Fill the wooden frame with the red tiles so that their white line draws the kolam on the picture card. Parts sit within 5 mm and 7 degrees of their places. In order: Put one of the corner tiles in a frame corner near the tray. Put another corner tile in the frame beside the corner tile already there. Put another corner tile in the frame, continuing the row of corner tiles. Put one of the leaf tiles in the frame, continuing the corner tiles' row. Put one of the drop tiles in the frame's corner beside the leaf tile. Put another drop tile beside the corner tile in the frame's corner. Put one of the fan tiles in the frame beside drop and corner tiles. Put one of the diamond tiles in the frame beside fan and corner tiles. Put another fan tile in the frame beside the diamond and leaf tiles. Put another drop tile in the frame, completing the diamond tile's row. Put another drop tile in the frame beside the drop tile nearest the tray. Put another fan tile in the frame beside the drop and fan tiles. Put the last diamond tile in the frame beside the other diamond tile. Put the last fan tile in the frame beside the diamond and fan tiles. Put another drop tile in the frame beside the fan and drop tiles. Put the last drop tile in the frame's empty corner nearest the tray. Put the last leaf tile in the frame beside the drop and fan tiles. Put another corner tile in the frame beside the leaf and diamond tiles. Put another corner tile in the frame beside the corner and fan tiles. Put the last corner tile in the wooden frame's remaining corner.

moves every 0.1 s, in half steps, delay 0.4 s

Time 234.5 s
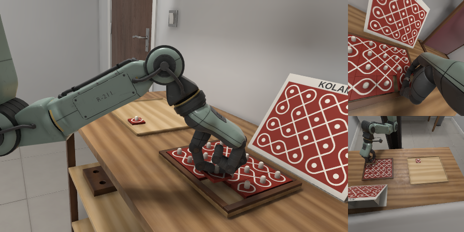C518 R526577379500600499600500491000t523543628i525569630m508554576r487551568e416553375

R501504501503500497500
R499506501505500493500
R496506501
R496504504502500496500
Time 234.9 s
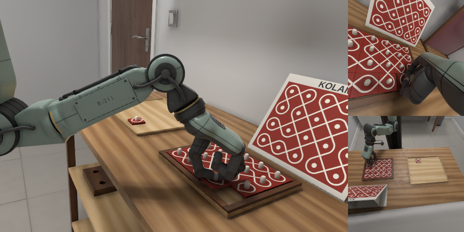C518 R526580379500600495600500492000t523543628i525569630m508554576r487551568e415553375

R498504504
hold
R500502500
hold
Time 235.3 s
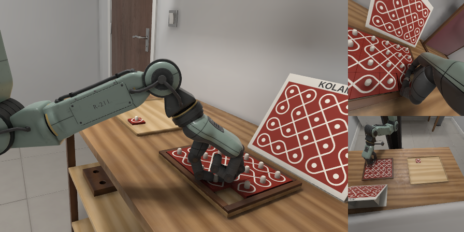C518 R526582380502600497600497492000t523543628i525569630m508554576r487551568e413554375

hold
Rt500502499i500497499
Rt500499500i500499500
Ri500501500
hold
